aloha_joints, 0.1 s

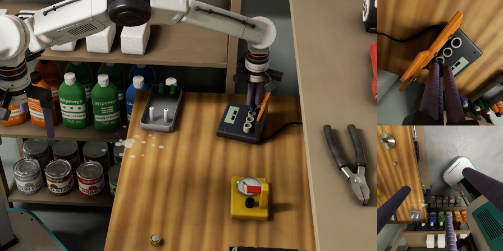R joints 128 19 90 100 88 118 -137, 432 49 354, 0 0 -100, 0 -100 0, 116. L joints 127 24 -53 71 54 -73 -53, 497 745 100, 0 0 -100, -10 -100 0, 12. Torso joints 722. Camera 1459 -375 1302, -56 50 -67, 66 75 1
[2.223, 0.427, -0.923, 1.238, 0.935, -1.280, -0.929, 0.11, 2.227, 0.340, 1.578, 1.752, 1.528, 2.059, -2.387, 1.00, 0.722]

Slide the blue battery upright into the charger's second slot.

[2.209, 0.436, -0.913, 1.236, 0.933, -1.264, -0.937, 0.00, 2.227, 0.340, 1.578, 1.752, 1.528, 2.059, -2.387, 1.00, 0.722]
